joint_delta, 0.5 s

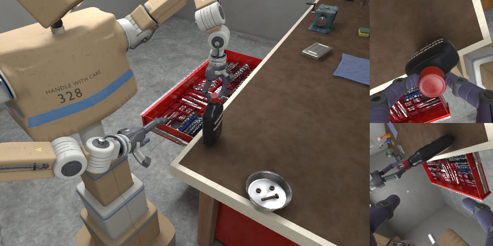R joints 99 26 -115 103 -3 24 -69, 347 62 278, -18 89 -41, -41 -45 -79, 86, tips 0 -52 146, 0 51 147. L joints -36 138 34 115 -62 27 -134, 354 366 248, 1 1 -100, -24 -97 -1, 30, tips 0 25 145, 0 -22 146. Torso joints 752. Camera 823 -312 849, -51 54 -67, 74 67 -1

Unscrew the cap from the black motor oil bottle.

R441346544377378429853501t500500499i500501500 L393581691517464492585485t500477491i500533484 T501
